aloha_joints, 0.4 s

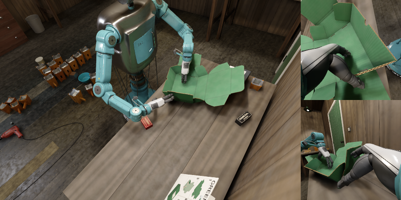R joints 17 39 -8 82 122 -68 -38, 449 -227 910, -18 85 -49, 81 41 42, 96, tips 15 -11 123, 21 103 125, 4 105 126. L joints 48 24 -58 104 49 -88 6, 412 79 838, -23 28 -93, -52 77 36, 96, tips 15 12 123, 21 -105 124, 3 -108 124. Torso joints 311. Base. Camera 876 -799 1804, -43 45 -79, 79 60 -9
[0.846, 0.426, -1.011, 1.808, 0.852, -1.542, 0.104, 1.00, 0.015, 0.012, 0.123, 0.021, -0.105, 0.124, 0.003, -0.108, 0.124, 0.289, 0.685, -0.143, 1.431, 2.130, -1.194, -0.667, 1.00, 0.015, -0.011, 0.123, 0.021, 0.103, 0.125, 0.004, 0.105, 0.126, 0.311, 0.000, 0.000, 0.000]

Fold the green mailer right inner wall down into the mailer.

[0.848, 0.415, -1.023, 1.775, 0.864, -1.553, 0.091, 1.00, 0.015, 0.012, 0.123, 0.022, -0.106, 0.124, 0.006, -0.122, 0.122, 0.293, 0.685, -0.144, 1.428, 2.129, -1.195, -0.666, 0.99, 0.015, -0.011, 0.123, 0.021, 0.105, 0.125, 0.004, 0.105, 0.126, 0.310, 0.000, 0.000, 0.000]
